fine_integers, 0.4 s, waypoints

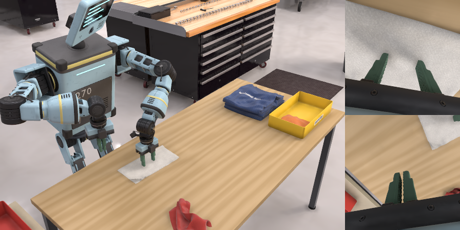R 437 -212 241, -1 0 -100, 33 94 0, 5. L 437 46 20, 0 0 -100, 5 100 0, 54. Base. Camera 1522 -909 1138, -59 62 -51, 73 68 -2
43676,-21204,24130,-5266,-30852,-14,528,43740,4575,2043,803,31375,53,5398,0,0,0

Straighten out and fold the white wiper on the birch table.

43679,-21207,24133,-5267,-30854,-18,764,43738,4578,1188,799,31366,46,5398,0,16,0
